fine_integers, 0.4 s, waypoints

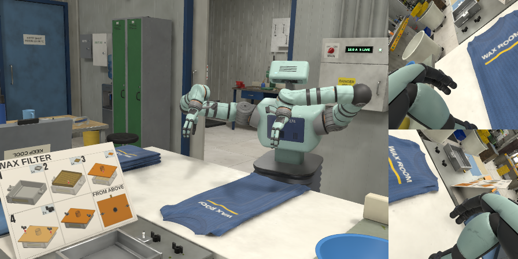R 548 -317 1043, 1 -8 -100, 100 9 0, 60, tips 13 3 104, 18 75 105, 3 76 105. L 519 63 1043, 0 0 -100, -100 -8 0, 59, tips 12 -4 105, 18 -75 106, 3 -76 105. Base. Camera 2002 464 1386, -87 -46 -19, -47 88 3
54791,-31696,104282,20799,22674,-842,5974,1260,316,10437,1793,7542,10527,321,7558,10511,51902,6305,104276,23120,-21261,85,5921,1230,-375,10473,1802,-7550,10576,307,-7562,10533,0,0,0

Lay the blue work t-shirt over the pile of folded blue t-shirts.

54787,-31735,104302,20805,22678,-848,6013,1266,370,10433,1789,7563,10525,296,7484,10514,51902,6305,104276,23123,-21265,82,5873,1233,-344,10471,1797,-7572,10574,313,-7492,10535,2637,6805,-1913
